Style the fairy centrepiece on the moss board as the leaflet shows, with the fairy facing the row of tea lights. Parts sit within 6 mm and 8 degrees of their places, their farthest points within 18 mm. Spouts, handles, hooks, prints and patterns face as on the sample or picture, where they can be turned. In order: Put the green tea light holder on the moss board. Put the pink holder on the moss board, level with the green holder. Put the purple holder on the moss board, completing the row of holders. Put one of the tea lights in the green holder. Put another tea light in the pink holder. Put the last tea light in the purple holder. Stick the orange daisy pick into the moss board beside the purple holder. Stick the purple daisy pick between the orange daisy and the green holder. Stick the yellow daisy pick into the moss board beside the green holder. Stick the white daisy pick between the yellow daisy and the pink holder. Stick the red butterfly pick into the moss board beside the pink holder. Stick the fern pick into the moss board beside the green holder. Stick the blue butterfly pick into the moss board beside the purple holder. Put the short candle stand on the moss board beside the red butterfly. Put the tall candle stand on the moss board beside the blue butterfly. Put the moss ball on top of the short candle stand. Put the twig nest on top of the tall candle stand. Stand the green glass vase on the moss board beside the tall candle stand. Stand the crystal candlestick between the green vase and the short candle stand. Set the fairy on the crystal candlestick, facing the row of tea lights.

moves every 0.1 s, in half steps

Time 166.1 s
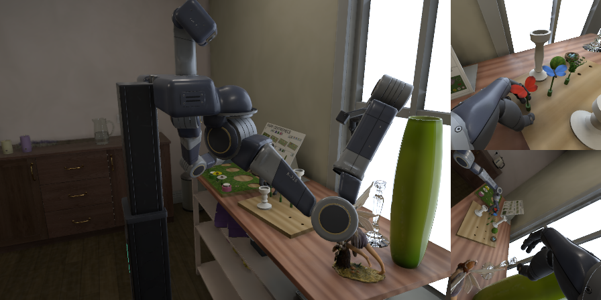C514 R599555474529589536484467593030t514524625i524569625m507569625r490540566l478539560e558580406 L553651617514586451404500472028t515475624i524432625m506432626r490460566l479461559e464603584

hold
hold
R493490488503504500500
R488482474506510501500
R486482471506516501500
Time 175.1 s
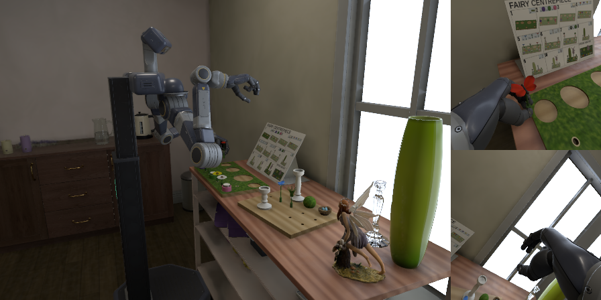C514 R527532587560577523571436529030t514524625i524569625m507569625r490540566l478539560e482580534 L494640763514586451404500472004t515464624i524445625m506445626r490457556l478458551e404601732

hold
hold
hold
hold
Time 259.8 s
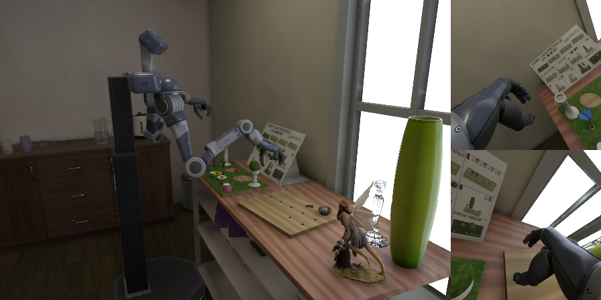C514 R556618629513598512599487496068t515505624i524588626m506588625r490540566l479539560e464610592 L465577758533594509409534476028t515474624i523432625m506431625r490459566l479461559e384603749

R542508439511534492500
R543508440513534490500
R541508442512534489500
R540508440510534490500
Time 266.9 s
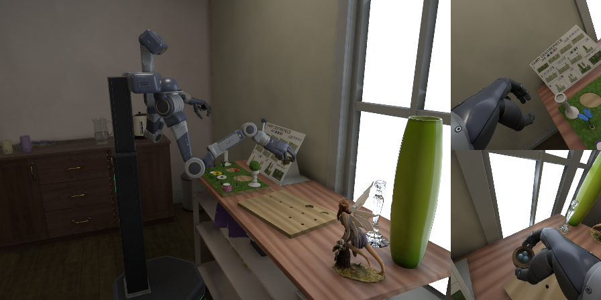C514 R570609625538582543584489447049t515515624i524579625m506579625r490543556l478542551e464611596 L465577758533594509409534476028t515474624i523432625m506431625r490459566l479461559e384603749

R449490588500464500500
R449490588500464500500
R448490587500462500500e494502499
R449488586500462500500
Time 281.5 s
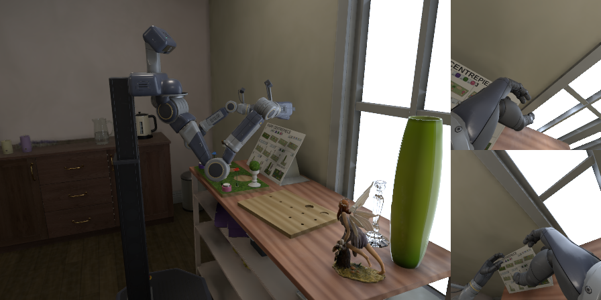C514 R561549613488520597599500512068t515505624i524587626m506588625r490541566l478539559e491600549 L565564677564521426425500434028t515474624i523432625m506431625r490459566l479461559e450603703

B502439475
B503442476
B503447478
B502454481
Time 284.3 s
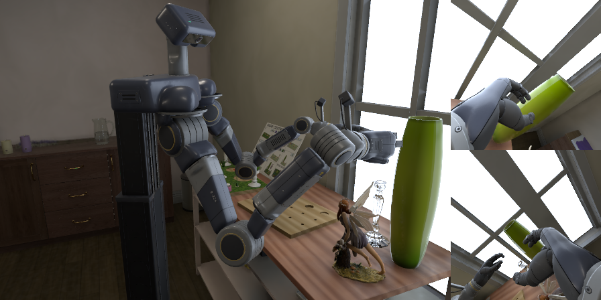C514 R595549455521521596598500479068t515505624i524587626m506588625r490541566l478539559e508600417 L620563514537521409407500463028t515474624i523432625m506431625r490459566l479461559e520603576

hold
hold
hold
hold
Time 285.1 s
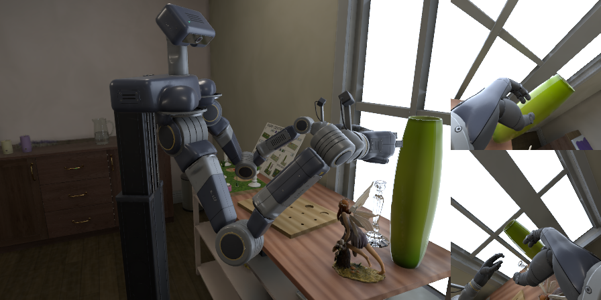C514 R595549455521520596598500478068t515505624i524587626m506588625r490541566l478539559e508600417 L620564514536521409407500463029t515475624i524431625m506431625r490459566l479461559e521603576

Lt499541497i499460495m500464497r497486535l500498522
Lt500552485i498448483m498449488r495449549l496473543
Lt498542482i497463484m498455484r496417534l490432535
Lt498525485i498477486m498474487r497422506l488420507
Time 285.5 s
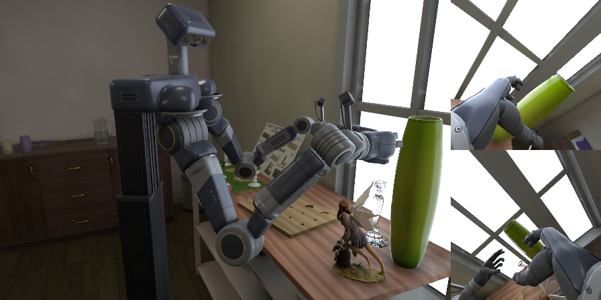C514 R595549454521520596598500478068t515505624i524587626m506588625r490541566l478539559e508600417 L620564514536521409407500463096t514526615i522379613m505383617r485417616l475437603e521603576

Lt501510491m499487491r502453489l493439482
Lt502504496r502482491l499474481
Ll502491490
Rt500498501i500504499m500501500 Ll501496495
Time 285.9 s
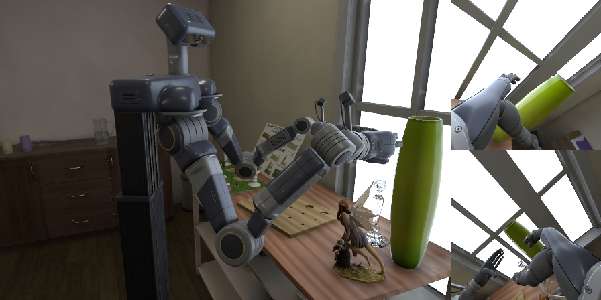C514 R595549454521520596598500478068t515505624i524587626m506588625r490541566l478539559e508600417 L620564514536521409407500463096t515536607i521371607m504370608r487369605l469378587e521603576

Rt500486500i499517496m500510498r500499506l501499503 Lm500499500
Rt498473494i498527491m499521495r497514535l500500520
Rt499466486i497535484m498531489r496552549l496527543
Rt499472484i498525487m498530487r496583534l490568535
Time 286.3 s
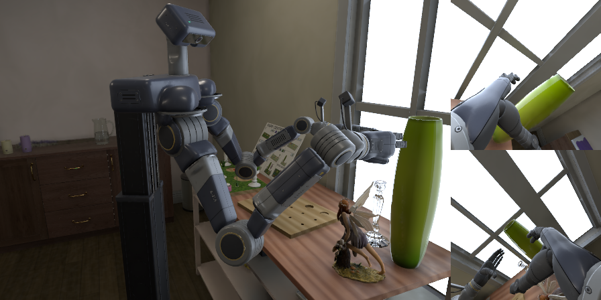C514 R595549454521520596598500478096t514481620i522613617m505607621r488551599l479540581e508600417 L620564514536521409407500463096t515536606i521371607m504369608r487369605l469375584e521603576

Rt499483487i499516490r499577507l488581508
Rt501493493i500507495m499512492r502540492l493562483
Rt502497496r502516492l499528481
Rt502502501i500498501m500499501r501502500l503505496 Lt500499502i500501502m500502502r500503502l501501501
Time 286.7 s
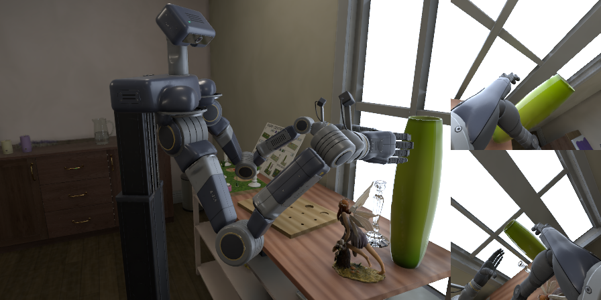C514 R595549454521520596598500478096t514464607i521630607m504629609r488625608l468622587e508600417 L620564514536521409407500463096t515536606i521371607m504369608r487369605l469375584e521603576

R510498503t501509508i500489510m500489510r500492508l504491509 L508498497t500495505i500505505m500505505r500506505l501503504
R528498504t500512510i500488510 L521500494
R550500507t500511508i500488509m500490508r500495504l501496504 L538502491t500495504i500507505m500505504r500505504l501503503
R566500508t500507505i500495503m500497502r500496502l500497502 L552502486i500504503m500504503r500503503l501504504
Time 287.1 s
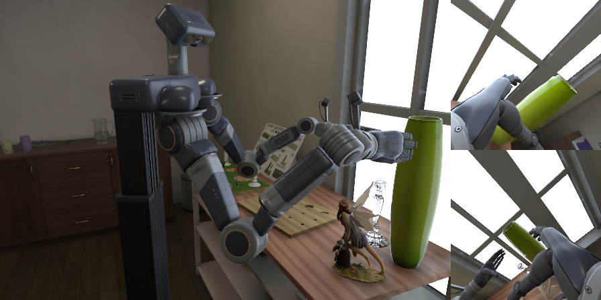C514 R602549455521520596598500479096t515474616i521618617m504619619r488618615l472614595e512597417 L625564512536521409407500463096t515532611i521376612m504374613r487375609l470378587e524601576

R583498510t500499499i500497501m500499500r500498501 L553504480500502500500t500498502
R594498512500502500500t500496497i500499501m500498501 L547504472t500499500m500501500
R598498514t500498498m500498501 L535504474t500497501i500503501m500502500r500501500
R598498517t500502502 L523504478t500499501i500501500m500501501
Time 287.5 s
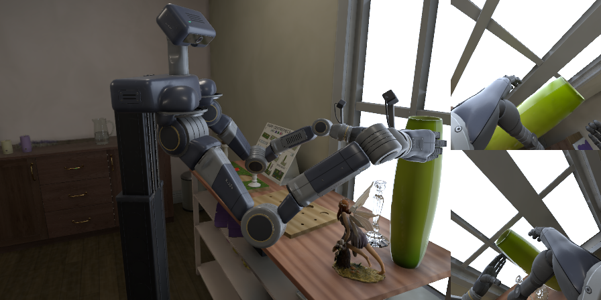C514 R622549458521521596598500479096t515474615i521616619m504616620r488616616l472610598e524588419 L636565507535521409407500464096t515529612i521379614m504377614r487377611l471381590e531595573

R585498524499504498500t500504503 L512502483t500498502i500503501m500501501
R570502530i500498500m500499500e543456520 L504500489t500493504i500504502m500502501
R551504532t500501500i500499500m500500499l500502498 Lt500489505i500507503m500504501
R530504530t500501500m500500499 Lt500502499i500497499m500499500
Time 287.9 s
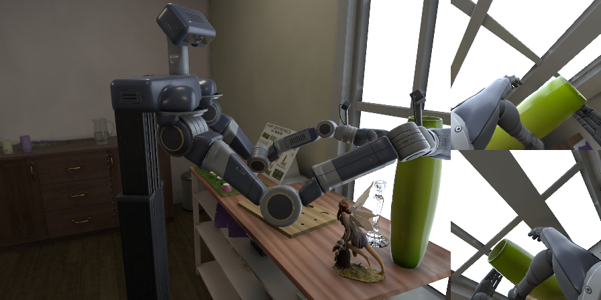C514 R639550463522521595598500478096t515478618i521614619m504615620r488616616l472610598e533579424 L638566504535521409407500464096t515523617i521384616m504380615r487377611l471381590e533594571

R515502524i500501500m500501500 Lt500506497
R506502515l499502498
hold
hold
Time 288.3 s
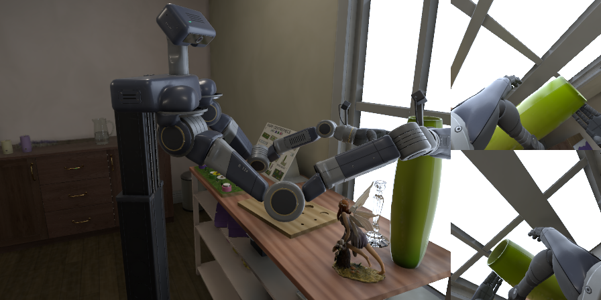C514 R641550467522521595597500477096t515479618i521615619m504616620r488616616l473609599e535578426 L638566504535521409407500464096t515528614i521378614m504378615r487377611l471381590e533594571

R497498500l499504497
hold
Rl499505496
Rl500503498
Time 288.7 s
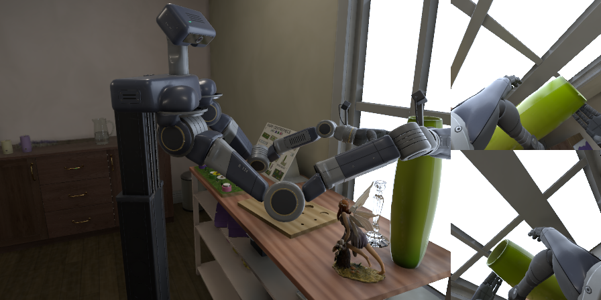C514 R642550467522521595597500477096t515479618i521615619m504616620r488616616l472612597e535578426 L638566504535521409407500464096t515528614i521378614m504378615r487377611l471381590e533594571

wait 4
R496498501
hold
R496498501
hold
hold
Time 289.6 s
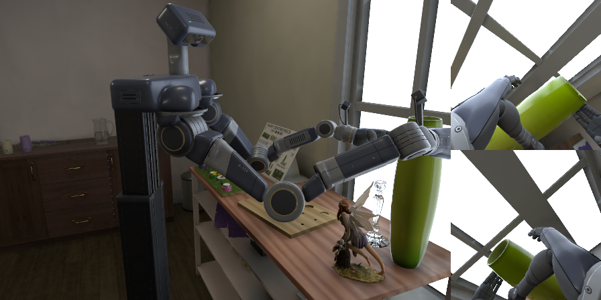C514 R641550467522521595597500477096t515479618i521615619m504616620r488616616l472613596e535578426 L638566504535521409407500464096t515528614i521378614m504378615r487377611l471381590e533594571

R502500509 L505500494
R507502520 L511502484
R510504533 L515504474
R511506542501498502500 L518508467
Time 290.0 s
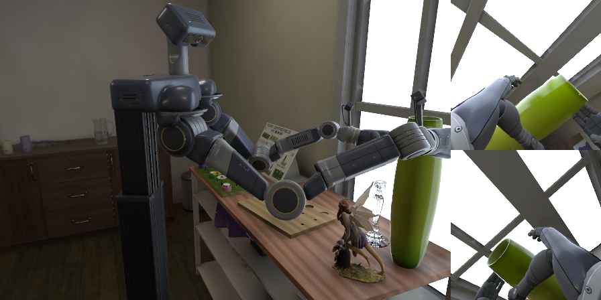C514 R643551471522521595597500477096t515479618i521615619m504616620r488616616l472613596e536577428 L641566501535521409407500464096t515528614i521378614m504378615r487377611l471381590e535593569

R511506544 L516508461e519484478
R508508544500500500500 L514508459500498500500e519484478
R506508545 L512508459
R505508544 L511506462
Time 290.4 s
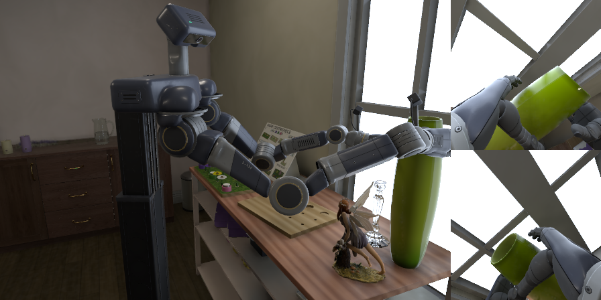C514 R646553481521521595598500478096t515479618i521615619m504616620r488616616l472613596e538577433 L645569492536521409407500464096t515528614i521378614m504377615r487377611l471381590e538590564

R504506535 L510504470
R502504523 L504504479
R500502513 L500500490500500500500
R496498505 L498498497
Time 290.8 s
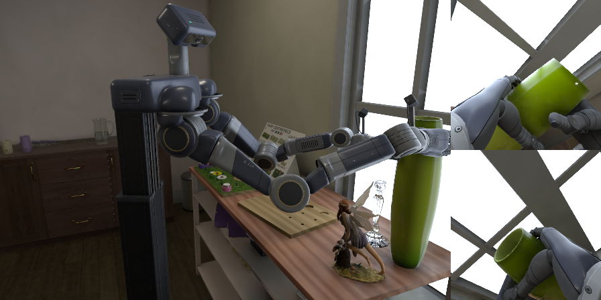C514 R647554486522521595598500478096t515479618i521615619m504616620r488616616l472613596e538577435 L647570487536521409407500464096t515528614i521378614m504377615r487377611l471381590e540589560

hold
hold
Rt500504502i500495503m500495503r500496503l500496503 Lt500496502i500504503m500505503r500503503l501501501
Rt500505503i500494503l500495504 Lt500495503i500505504m500505504r500504503l501502502
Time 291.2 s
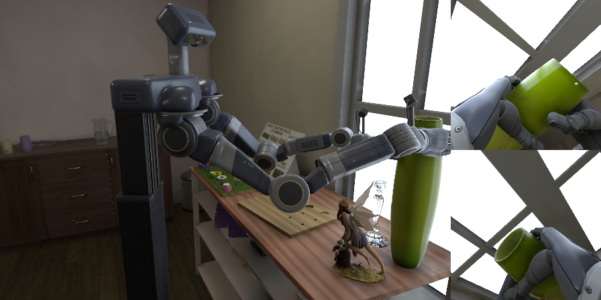C514 R647554486522521595598500478096t515480619i521613620m504614621r488615617l472611597e538577435 L647570487536521409407500464096t515527614i521380615m504380616r487379612l471382591e540589560

Ri500494503m500494503r500495503 Li500505504m500505504r500505504
Rt500502501i500494503m500495503r500494503l500496503 Li500506504m500505504r500505504l500503503
Rt500504502m500495502r500494503l500493505 Li500507504m500506503r500505503l500503503
Rt500504502i500496502m500495502r500495502 Lt500499501i500507504m500506503r500506503l500503503
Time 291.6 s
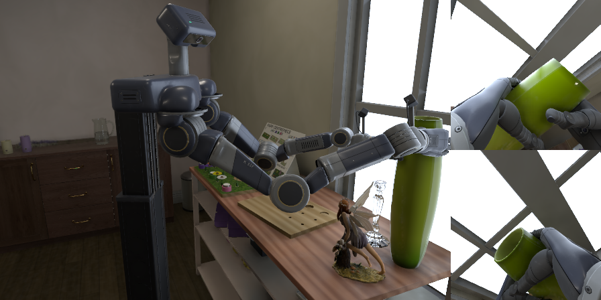C514 R647554486522521595598500478096t515484621i521607623m504607625r488608621l472605602e538577435 L647570487536521409407500464096t515523617i521388621m504386621r487385617l472385594e540589560

Ri500501500m500495501r500495501 Lt500498501i500506503m500506503r500506503l500504503
Rt500503501m500496500r500496500l500502499 Lt500497502i500505503l500504504
Rt500499500m500495500r500494500 Lt500496502i500501500m500504503r500504502l500505503
Rm500495500r500499500 Lt500496502m500504502r500504502l500505504
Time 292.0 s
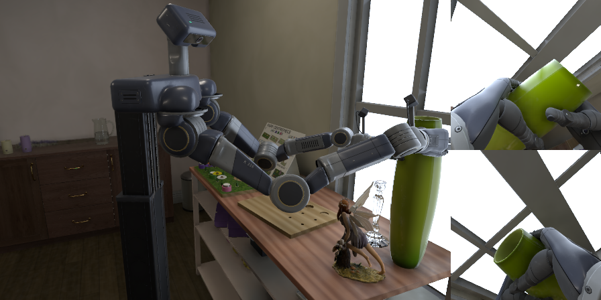C514 R647554486522521595597500478096t515485622i521609623m504602625r488604621l472605602e538577435 L647570487536521409407500463096t515521619i521389622m504392625r487390620l472391598e540589561

Rm500499500r500500501 Lt500501499i500501500m500505501r500504502l500505504
Rt500514504i500493503m500498501r500498501l500499501 Lm500506500l500505504
Rt501526506i500487504m500496501r500496501 Lm500505500r500503501l500505503
Rt501535505i499483505m500492501 Lt500497501i500504502m500501500r500507500l501506504
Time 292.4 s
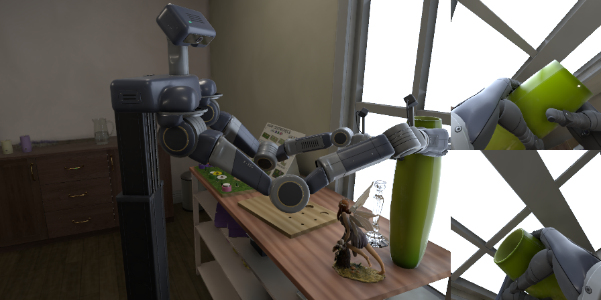C514 R647554486522521595598500478096t515488623i521605624m504602625r488605621l472604602e538577435 L647570487536521409407500463096t515522618i521390622m504396625r488395622l472397603e540589561

Rm500491500r500495501 Lt500487505i500510504m500502501
Rm500490500r500494501 Lt500476507i500515505m500506501r500504500
Rt501528503 Lt500470506i500518505m500509501r500506501
Lm500510501r500507502
